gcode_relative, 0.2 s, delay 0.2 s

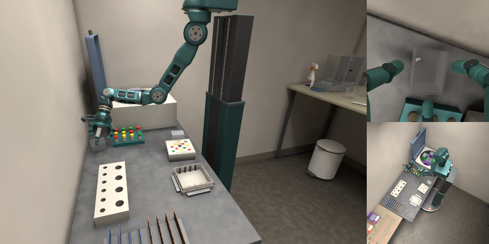R 558 -146 65, 26 -12 -96, -28 -96 4, 79, tips 0 -48 153, 41 24 152, -41 24 152. Base. Camera 526 893 610, -37 -83 -42, -92 40 3

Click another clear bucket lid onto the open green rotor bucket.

G91 G1 X1.5 Y-2.8 Z-11.9 A-0.2 B-0.2 C0.0 S79.4
